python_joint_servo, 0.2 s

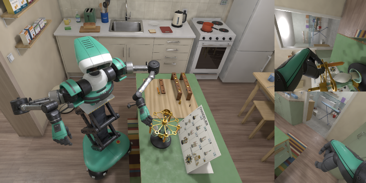R joints 96 116 -58 134 93 -81 56, 330 -398 380, 12 22 -97, 86 -50 -1, 16, tips 15 25 125, 15 68 125, 6 44 74, -10 40 66, -21 38 59. L joints 100 52 -101 128 28 -60 28, 517 95 246, 64 32 -70, -55 82 -13, 2, tips 16 -34 124, 17 -57 126, 7 -45 63, -10 -43 56, -22 -42 51. Torso joints 289. Base. Camera 961 -563 1278, -49 55 -68, 72 69 4
right.servo_j([1.681, 2.023, -1.012, 2.347, 1.622, -1.410, 0.974])
right.gripper.move(0.016)
right.move_thumb(0.015, 0.025, 0.125)
right.move_index(0.015, 0.068, 0.125)
right.move_middle(0.006, 0.044, 0.074)
right.move_ring(-0.010, 0.040, 0.066)
right.move_little(-0.021, 0.038, 0.059)
left.servo_j([1.741, 0.910, -1.759, 2.237, 0.482, -1.050, 0.489])
left.gripper.move(0.002)
left.move_thumb(0.016, -0.034, 0.124)
left.move_index(0.017, -0.057, 0.126)
left.move_middle(0.007, -0.045, 0.063)
left.move_ring(-0.010, -0.043, 0.056)
left.move_little(-0.022, -0.042, 0.051)
torso.move(0.289)
base.move(0.000, 0.000, 0.000)

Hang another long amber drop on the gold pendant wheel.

right.move_middle(0.006, 0.043, 0.074)
left.servo_j([1.735, 0.910, -1.761, 2.232, 0.476, -1.045, 0.489])
left.gripper.move(0.000)
left.move_thumb(0.018, -0.052, 0.117)
left.move_index(0.019, -0.038, 0.119)
left.move_little(-0.021, -0.041, 0.051)
